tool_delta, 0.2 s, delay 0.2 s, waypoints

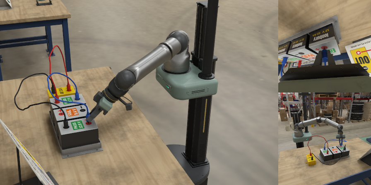R -196 846 1397, -65 76 0, 0 -1 -100, 16. Base. Camera 1824, 0 46 89, 100 0 0

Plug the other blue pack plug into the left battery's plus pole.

R509500513501502500484 B500500500
